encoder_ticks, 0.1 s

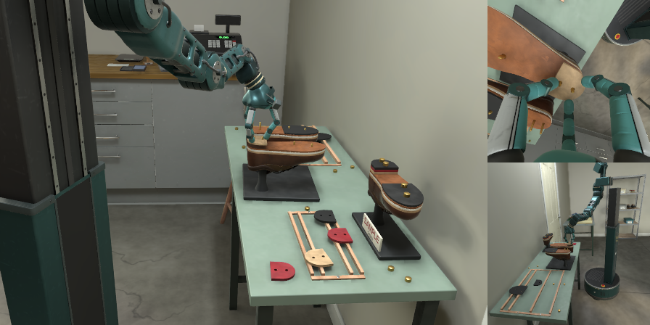R joints -88 54 41 -37 -81 -109, 160 585 198, -1 0 -100, -95 -33 1, 44, tips 0 -28 153, 28 16 153, -27 15 153. Torso joints 778. Base. Camera 496 -696 657, -26 89 -39, 95 29 3
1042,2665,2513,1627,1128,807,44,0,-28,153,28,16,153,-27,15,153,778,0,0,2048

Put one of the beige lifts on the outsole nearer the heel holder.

1042,2664,2494,1625,1145,819,29,0,-18,150,15,8,148,-13,7,147,778,0,0,2048
